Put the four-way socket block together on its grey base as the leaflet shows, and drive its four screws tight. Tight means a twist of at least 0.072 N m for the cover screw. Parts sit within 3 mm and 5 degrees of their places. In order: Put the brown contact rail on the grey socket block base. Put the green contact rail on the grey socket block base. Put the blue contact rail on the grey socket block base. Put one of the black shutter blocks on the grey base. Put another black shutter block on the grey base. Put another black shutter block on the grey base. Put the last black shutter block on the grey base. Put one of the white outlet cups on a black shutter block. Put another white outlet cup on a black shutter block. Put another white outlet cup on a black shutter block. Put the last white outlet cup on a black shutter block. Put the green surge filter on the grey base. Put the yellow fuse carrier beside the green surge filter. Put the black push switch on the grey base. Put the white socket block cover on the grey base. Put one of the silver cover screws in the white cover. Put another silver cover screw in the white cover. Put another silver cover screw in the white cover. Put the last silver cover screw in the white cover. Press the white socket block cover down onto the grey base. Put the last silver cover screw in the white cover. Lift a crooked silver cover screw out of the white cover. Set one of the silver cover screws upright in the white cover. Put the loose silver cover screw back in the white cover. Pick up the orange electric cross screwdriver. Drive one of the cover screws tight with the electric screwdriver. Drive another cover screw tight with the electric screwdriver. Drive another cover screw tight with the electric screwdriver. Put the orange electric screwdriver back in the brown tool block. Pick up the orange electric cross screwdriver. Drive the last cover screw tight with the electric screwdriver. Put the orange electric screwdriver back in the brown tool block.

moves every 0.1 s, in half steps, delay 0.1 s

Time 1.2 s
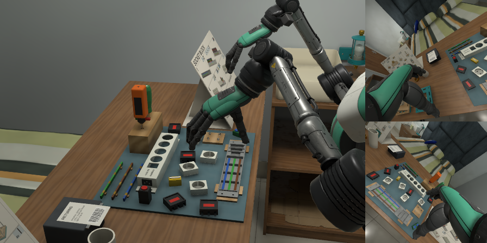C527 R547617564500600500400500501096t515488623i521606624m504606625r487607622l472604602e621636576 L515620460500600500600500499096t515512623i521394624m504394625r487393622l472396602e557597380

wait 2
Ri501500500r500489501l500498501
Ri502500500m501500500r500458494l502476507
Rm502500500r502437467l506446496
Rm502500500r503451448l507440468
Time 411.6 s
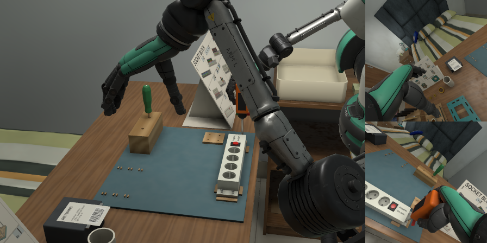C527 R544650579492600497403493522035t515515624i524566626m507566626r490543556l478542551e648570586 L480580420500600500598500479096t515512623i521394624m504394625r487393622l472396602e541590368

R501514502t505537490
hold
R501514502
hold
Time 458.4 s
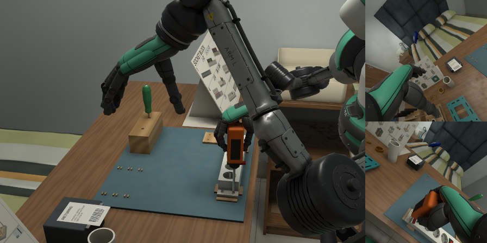C527 R530650504497600492400498506036t517519624i522570625m506570625r489543556l478542551e593635576 L480579421500600500598500478096t515512623i521394624m504394625r487393622l472396602e541590368

R500498497500482500500t512539485m500483493
R500498497500484500500
R500498500500490500500t508538486m500484494
R500496500
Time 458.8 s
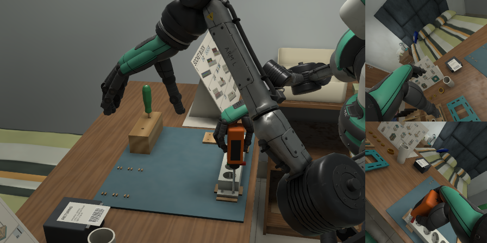C527 R529650504498600492400497492035t523519624i522571625m506569625r489543556l478542551e595633579 L480580421500600500598500478096t515512623i521394624m504394625r487393622l472396602e541590368

R502492499499500498500t504538486
R502490499499500498500
Rt503537487
hold
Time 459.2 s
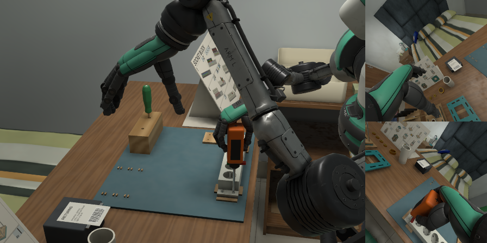C527 R529650504498600492400498491035t522520624i522571625m506569625r489543556l478542551e595632579 L480580421500600500598500479096t515512623i521394624m504394625r487393622l472396602e541590368

Rt502537487
R500494500
Rt501537487
R500496500
R502500499t500537487
R502502499500498500500
R503502500500492500500t499537487i499481495
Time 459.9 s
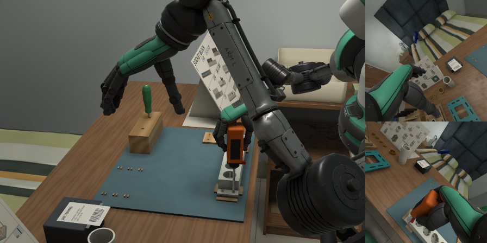C527 R529650504498600492400498491035t521519624i522571625m506569625r489543556l478542551e595632579 L480580421500600500598500479096t515512623i521394624m504394625r487393622l472396602e541590368

R501500502499490498500
R501498502499492498500
R500496500t498537487
R500492500500498500500
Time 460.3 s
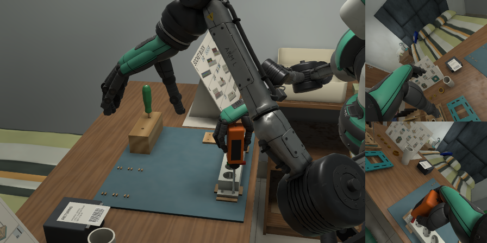C527 R529650504499600491401498486035t520520624i522571625m505569625r489543556l478542551e597632580 L480580421500600500598500478096t515512623i521394624m504394625r487393622l472396602e541590368

R500492500500498500500
hold
hold
Rt500537487
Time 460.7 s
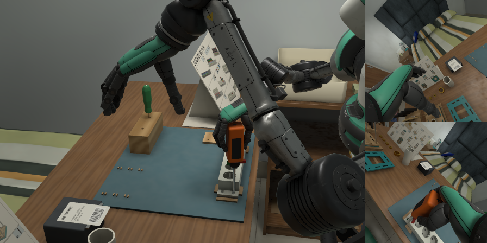C527 R529649504499600491401498484035t517520624i522571625m505570625r489543556l478542551e596631580 L480580420500600500598500479096t515512623i521394624m504394625r487393622l472396602e541590368

hold
R502494499
R502480499
R500464500t501536487
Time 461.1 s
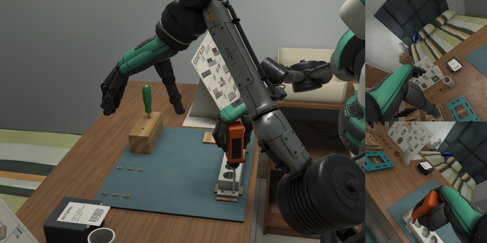C527 R529649504499600491401498484035t516520624i522571625m505570625r489543556l478542551e596631580 L480580421500600500598500479096t515512623i521394624m504394625r487393622l472396602e541590368

R498454504
R494454508
R479464525500502500500
R462478545500504500500
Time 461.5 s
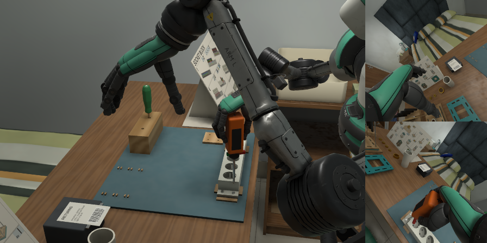C527 R529642504499600491401497484035t515520624i522571625m506571625r489543556l478542551e593629580 L480580420500600500598500479096t515512623i521394624m504394625r487393622l472396602e541590368

R444486564500508500500
R432486577500510500500
R427486584500510500500
R425486585500510503500
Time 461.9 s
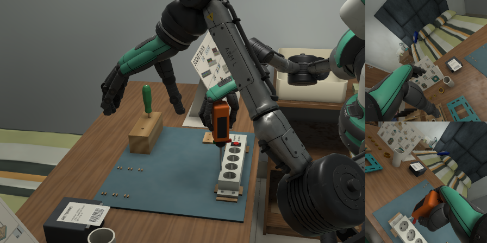C527 R519638516499600491401498489035t515520624i522571625m506571625r489543556l478542551e594626582 L480580421500600500598500478096t515512623i521394624m504394625r487393622l472396602e541590368

R425486585500510503500
R427488584501510502500
R427488584501512502500
R425488582501512502500
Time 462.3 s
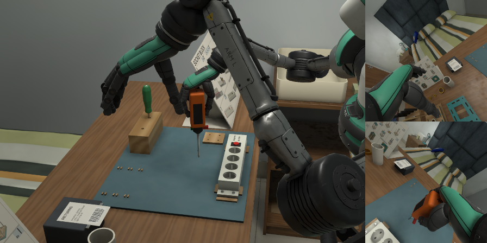C527 R504636534498600491400497496035t514520624i522571625m506571626r489543556l478542551e593624583 L480580421500600500598500479096t515512623i521394624m504394625r487393622l472396602e541590368

R424488584500510503500
R425486582500510503500
R427486584501510502500e464478488
R425488582501510502500e459474485
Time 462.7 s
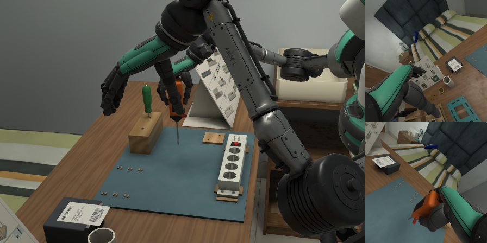C527 R489634551497600491400497503035t514520624i522571625m506571626r489543556l478542551e587621581 L480580421500600500598500479096t515512623i521394624m504394625r487393622l472396602e541590368

R424488584501510502500
R425488582500510503500
R426488580501510502500
R429492577501510502500
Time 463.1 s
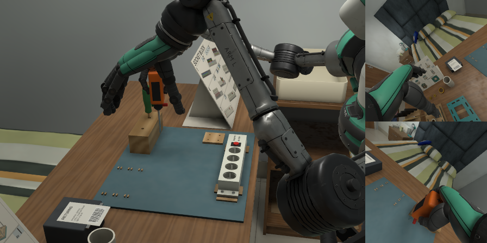C527 R474632569496600491401497510035t514520624i522571625m506571626r489543556l478542551e578616577 L480580421500600500598500479096t515512623i521394624m504394625r487393622l472396602e541590368

R440494565503510503500
R455498550503508503500
R473510527
R489520509
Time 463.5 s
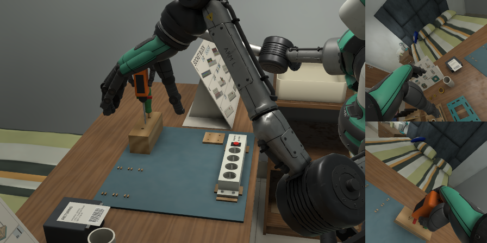C527 R462632583495600491401496516035t514520624i522571625m506571626r489543556l478542551e568608570 L480580421500600500598500479096t515512623i521394624m504394625r487393622l472396602e541590368

R500516500
R502504499
hold
hold
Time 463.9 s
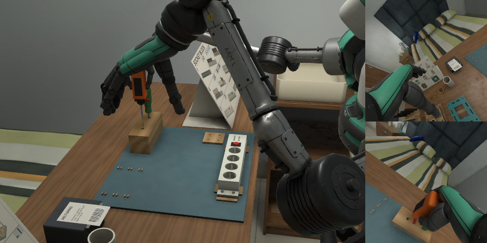C527 R460635584495600492401496516035t514520624i522571625m506571626r489543556l478542551e567608569 L480580421500600500598500479096t515512623i521394624m504394625r487393622l472396602e541590368

R500496497
hold
hold
hold
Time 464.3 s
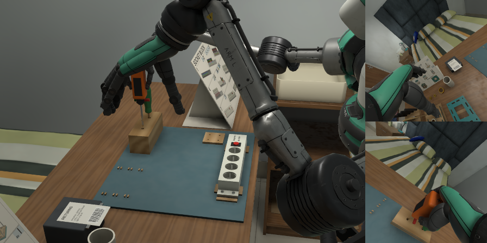C527 R460635584494600492401496516035t514520624i522571625m506571626r489543556l478542551e567608569 L480580421500600500598500478096t515512623i521394624m504394625r487393622l472396602e541590368

R502496499
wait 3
R500500497498510501500
R502504496500516503500
R502510496501514502500
R502514499
